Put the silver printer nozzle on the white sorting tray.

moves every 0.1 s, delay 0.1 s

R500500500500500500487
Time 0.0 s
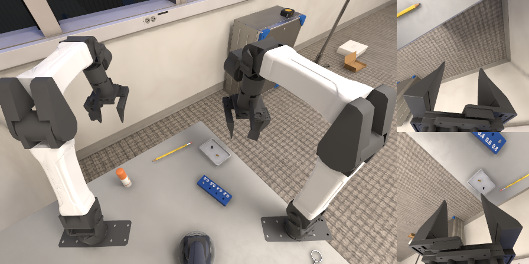C550 R535619350500600500400500499075 L421628375500600500400500499075

R495504496
R486511489500500500483
R476518482500501500500
R467524476500501500488
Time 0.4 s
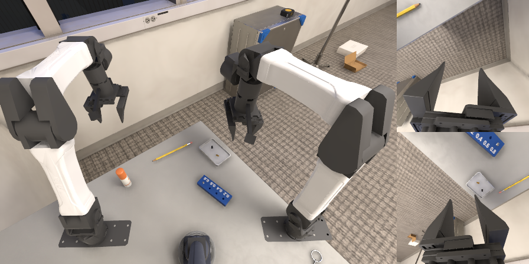C550 R531623346500600500400500499049 L421628375500600500400500499075

R462527473
R460529471500501500487
R460529470
R460529469500502499500
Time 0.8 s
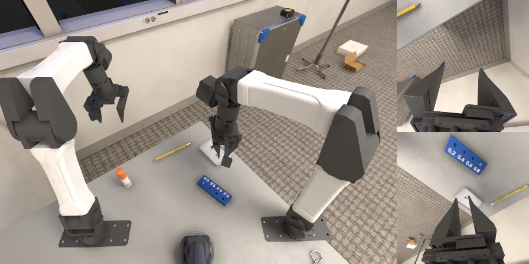C550 R516633336499600500400499500024 L421628375500600500400500499075

R464529471
R470530476
R480528483500501500500
R488523490500501500497
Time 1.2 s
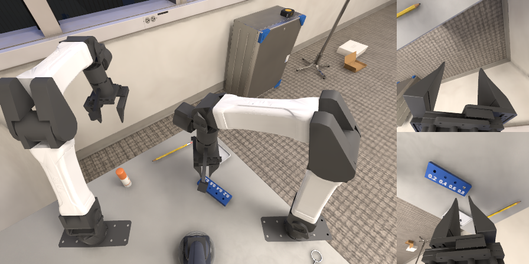C550 R504644327500600500400500501024 L421628375500600500400500499075

R495515496
hold
R500503500
hold
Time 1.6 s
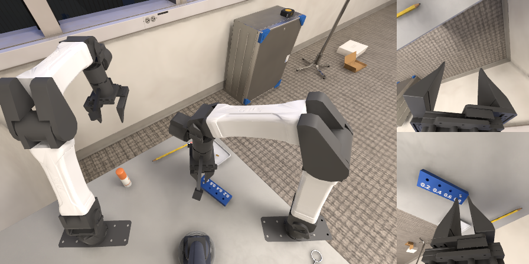C550 R503648326500600500400500502021 L421628375500600500400500499075

hold
hold
R504506505498500499500
R506512509496500498500
R505514507
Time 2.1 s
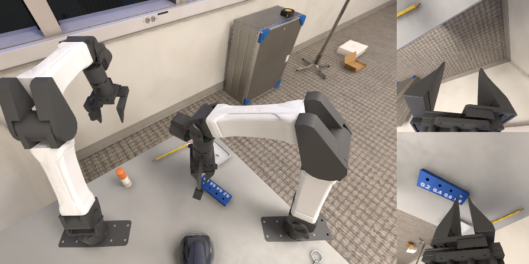C550 R504650328501600497400501502021 L421628375500600500400500499075

R503513503
R501510501
R500508500
hold
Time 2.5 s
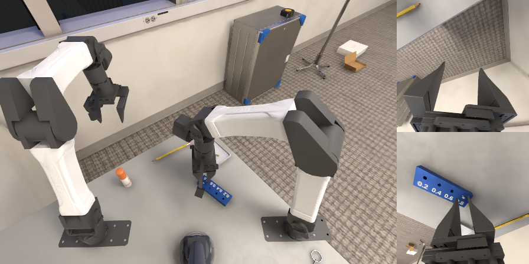C550 R505654328502600496400502502021 L421628375500600500400500499075

hold
hold
R500502499
R500503499
hold
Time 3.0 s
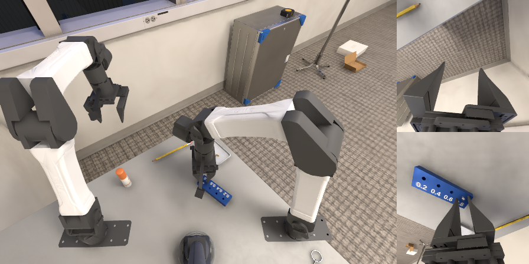C550 R505655328502600496400502502021 L421628375500600500400500499075

hold
hold
R499501500500500500479
hold
hold
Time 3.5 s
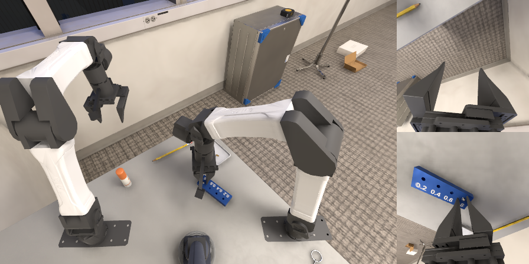C550 R505655328502600496400502502006 L421628375500600500400500499075

R500500500
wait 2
R500495500
R500488501
R501481503
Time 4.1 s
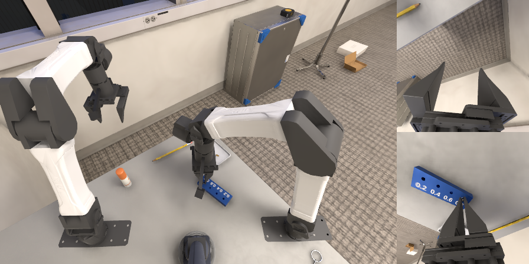C550 R505653328502600496400502502006 L421628375500600500400500499075

R503478508
R509483521
R516489535
R520496544
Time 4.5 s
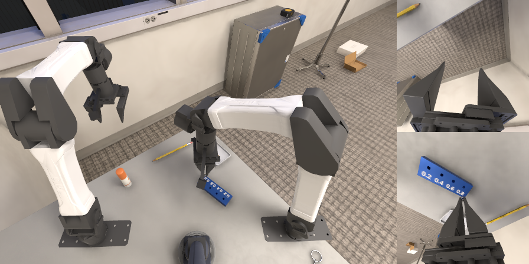C550 R508647336502600497400502502006 L421628375500600500400500499075

R521499547
R521501548
R520502547
R518504543
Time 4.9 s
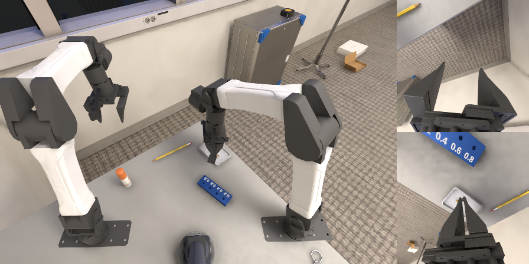C550 R515647353502600496400502502006 L421628375500600500400500499075

R516507537
R511510524
R506512513
hold
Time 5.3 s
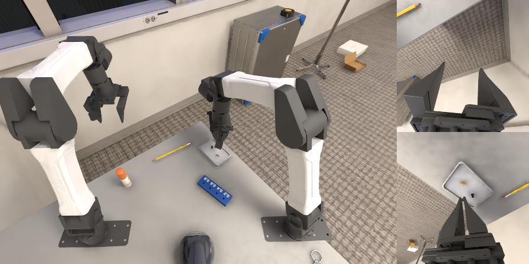C550 R520650363502600496400502502006 L421628375500600500400500499075

R501504502
hold
hold
R498507499
R497512497
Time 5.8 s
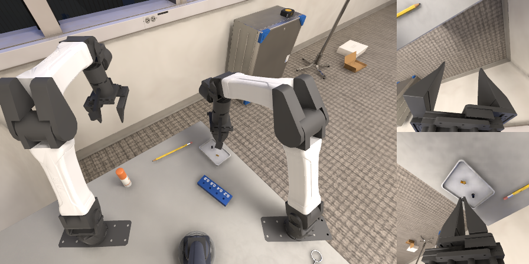C550 R520651364501600496400502502006 L421628375500600500400500499075

R498514498
R499512499
R500509500
R500505500
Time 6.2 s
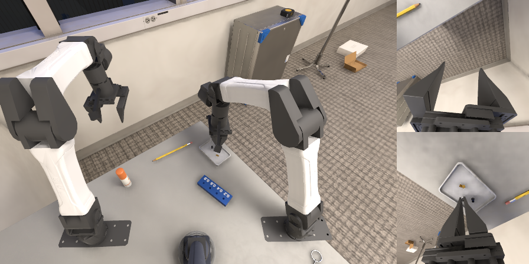C550 R519655363502600496400502502006 L421628375500600500400500499075

hold
hold
R500501500500500500513
hold
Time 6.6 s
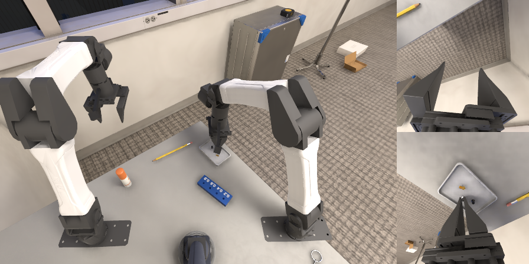C550 R519656363501600496400501502013 L421628375500600500400500499075

hold
hold
R500500500
R500494500
R500485500
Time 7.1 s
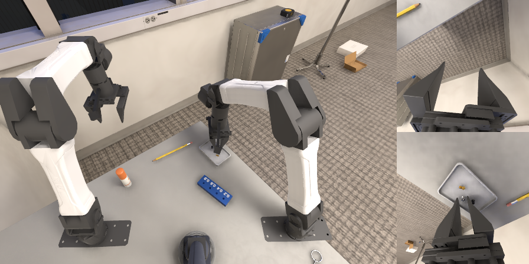C550 R519656363501600496400502502019 L421628375500600500400500499075

R500468500
R500454500
R501450499
R501456498
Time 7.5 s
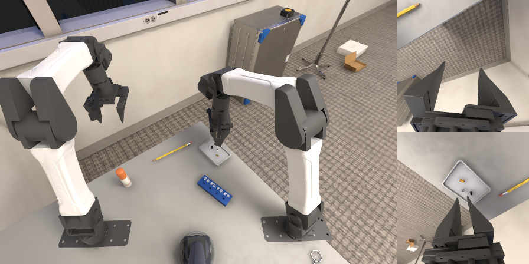C550 R519641363501600497400501502019 L421628375500600500400500499075

R501472497
hold
hold
hold
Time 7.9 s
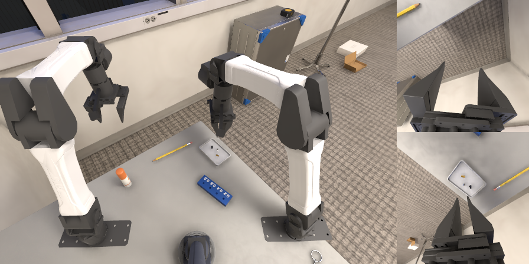C550 R519634362502600496400502501019 L421628375500600500400500499075

hold
hold
hold
hold
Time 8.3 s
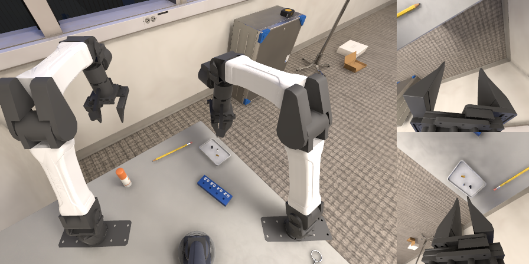C550 R519634362502600496400502501019 L421628375500600500400500499075

hold
hold
hold
hold
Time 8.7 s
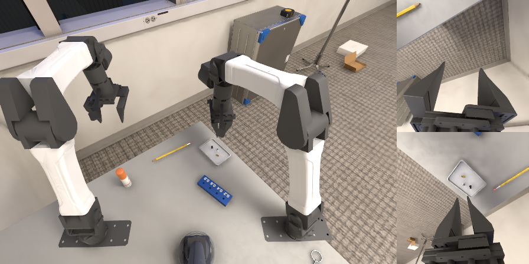C550 R519634362502600496400502501019 L421628375500600500400500499075

done
